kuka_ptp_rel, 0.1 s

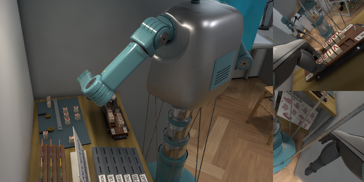R joints -32 29 -29 121 5 -49 -2, 161 -151 -5, -11 -10 -99, 76 63 -15, 96, tips 15 -12 123, 21 106 124, 4 106 125. L joints 12 51 -38 96 87 -76 -100, 270 261 45, 0 -4 -100, 47 88 -3, 12, tips 15 -28 125, 16 -66 126, 7 -45 63. Torso joints 430. Base. Camera -578 987 869, 57 -63 -53, -71 -70 7

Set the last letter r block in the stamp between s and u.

L: PTP_REL {A1 -0.09, A2 0.82, A3 0.37, A4 1.87, A5 0.33, A6 -0.26, A7 1.35}
L: GRIP(14.5)
L: SET_index({index_x 0.0, index_y 1.0, index_z 0.0})
L: SET_middle({middle_x 0.0, middle_y 0.3, middle_z 1.6})
